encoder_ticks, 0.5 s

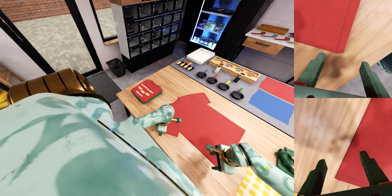R joints 66 29 -105 91 -137 75 -74, 397 -136 852, 0 1 -100, 83 56 0, 58. L joints -1 10 -20 109 55 -129 14, 311 176 848, -1 -1 -100, -82 -57 1, 61. Torso joints 453. Base. Head 49 52. Camera 83 57 1484, 41 47 -78, 75 -66 0
2802,2377,849,3080,490,2901,1204,58,2040,2163,1815,3289,2674,586,2203,61,453,0,0,2048,2602,2635

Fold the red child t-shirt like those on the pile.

2782,2417,896,3070,482,2919,1361,48,2092,2209,1760,3268,2726,594,2036,52,453,0,0,2048,2601,2635
